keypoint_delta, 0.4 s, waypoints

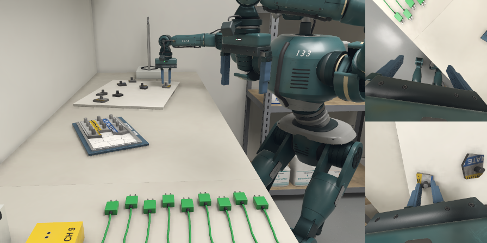R -87 347 1723, 0 100 0, -100 0 -6, 24. L 147 165 789, 0 100 0, -62 0 78, 110. Base. Camera 391, 0 31 95, 100 0 0

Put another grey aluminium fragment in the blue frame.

R500508500 B500500500
